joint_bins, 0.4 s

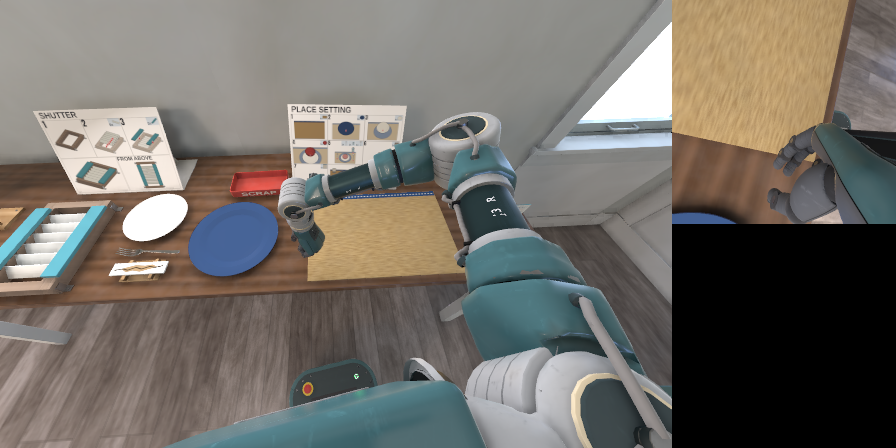R joints 87 23 -113 101 -97 69 20, 482 12 90, 30 50 -81, -40 -70 -58, 22, tips 15 28 124, 24 65 126, 6 65 125, -10 40 66, -22 39 60. Torso joints 759. Base. Camera 125 -25 670, 56 -11 -82, -21 -98 -1

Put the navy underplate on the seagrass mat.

128 129 128 128 128 128 127 59 128 128 128 128 128 128 128 128 128 128 128 128 128 128 128 128 137 203 111
